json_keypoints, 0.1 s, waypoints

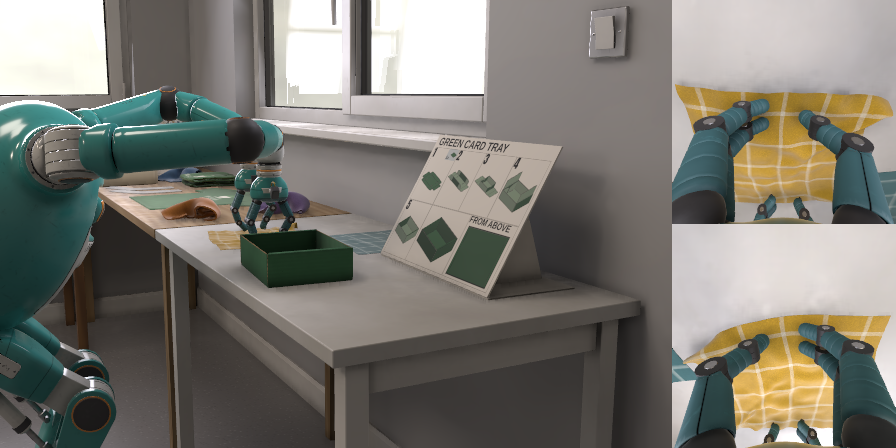R 549 -68 20, -1 0 -100, -100 6 1, 32, tips 0 -25 146, 12 24 146, -12 24 147. L 562 124 21, 0 0 -100, 99 -13 0, 32, tips 0 25 145, 12 -24 146, -12 -24 146. Base. Camera 26 -1835 365, 36 92 -17, 93 -37 -1
{"right": {"points": [550.1, -67.9, 140.3, 575.1, -69.5, 20.1, 523.1, -66.5, 20.5], "thumb": [0.0, -25.2, 145.7], "index": [11.5, 23.8, 146.4], "middle": [-11.5, 24.1, 147.0]}, "left": {"points": [561.6, 123.4, 141.1, 588.0, 120.3, 21.2, 536.1, 126.9, 21.0], "thumb": [0.0, 25.2, 145.3], "index": [11.5, -24.0, 146.2], "middle": [-11.5, -24.4, 146.5]}, "base": [0.0, 0.0, 0.000]}

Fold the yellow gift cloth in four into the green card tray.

{"right": {"points": [550.2, -68.0, 133.0, 575.3, -69.5, 12.8, 523.2, -66.4, 13.2], "thumb": [0.0, -26.0, 145.8], "index": [11.5, 24.4, 146.6], "middle": [-11.5, 24.3, 147.0]}, "left": {"points": [560.8, 123.7, 134.6, 587.7, 120.3, 14.7, 535.2, 127.3, 14.5], "index": [11.5, -24.8, 146.2], "middle": [-11.5, -25.0, 146.4]}, "base": [0.0, 0.5, 0.000]}
